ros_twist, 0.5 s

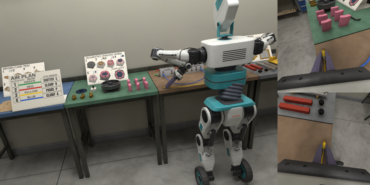R 323 -347 16, 0 -50 -87, -100 1 0, 14. L 337 374 17, 14 70 -70, 98 -19 0, 14. Base. Camera -1373 813 733, 91 -10 -39, -15 -98 -10

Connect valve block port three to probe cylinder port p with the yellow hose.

right_twist: {linear: {x: -0.005, y: -0.001, z: 0.047}, angular: {x: 0.00, y: 0.00, z: 0.04}}
right_gripper: {position: 0.000}
left_twist: {linear: {x: -0.004, y: -0.007, z: 0.048}, angular: {x: 0.00, y: 0.00, z: -0.04}}
left_gripper: {position: 0.000}
cmd_vel: {linear: {x: 0.000, y: 0.000}, angular: {z: 0.000}}
